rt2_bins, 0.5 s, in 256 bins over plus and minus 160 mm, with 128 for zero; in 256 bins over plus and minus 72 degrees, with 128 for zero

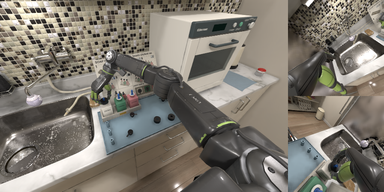R 593 -61 989, 0 1 -100, -20 98 1, 32, tips 15 24 124, 24 71 125, 6 71 125, -10 43 56, -22 42 51. L 364 422 1268, 0 0 -100, -100 0 0, 96, tips 15 12 123, 21 -106 124, 4 -106 125, -13 -107 122, -28 -104 102. Base. Head -28 41. Camera 98 -38 1405, 66 -36 -66, -47 -88 0

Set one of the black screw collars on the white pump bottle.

0 127 128 122 128 128 128 208 128 128 128 128 128 128 128 128 128 128 128 128 128 128 128 128 128 128 128 128 128 0 128 128 128 128 128 128 128 128 128 128 128 128 128 128 128 128 128 128 128 128
